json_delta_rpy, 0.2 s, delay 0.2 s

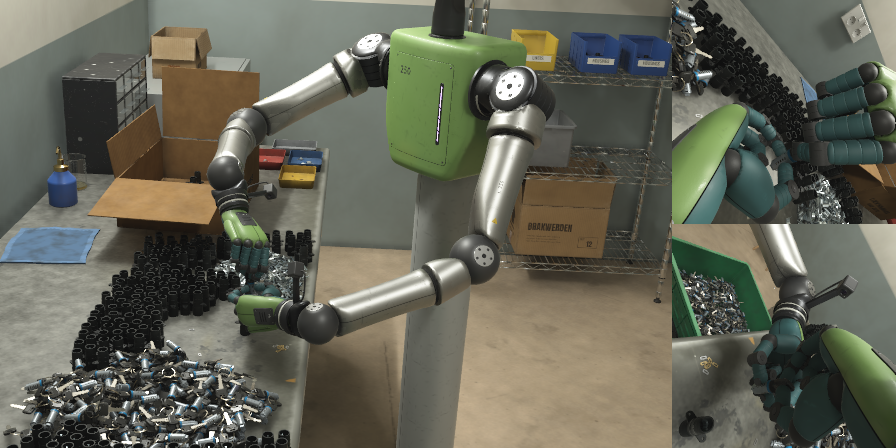R 581 43 140, 23 14 -96, -1 99 14, 0, tips 18 37 106, 19 52 108, 7 45 63, -10 42 56, -22 41 51. L 565 31 118, -48 -87 -6, -86 47 20, 0, tips 18 -35 106, 19 -56 107, 7 -45 63, -10 -43 56, -22 -42 51. Camera 1420 1349 865, -59 -73 -36, -79 61 4

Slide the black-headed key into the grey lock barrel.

{"right": {"position": {"x": 0.2, "y": 0.1, "z": -0.4}, "thumb": {"thumb_x": -0.5, "thumb_y": -1.0, "thumb_z": 0.7}, "little": {"little_x": -0.5, "little_y": 1.3, "little_z": -0.7}}}
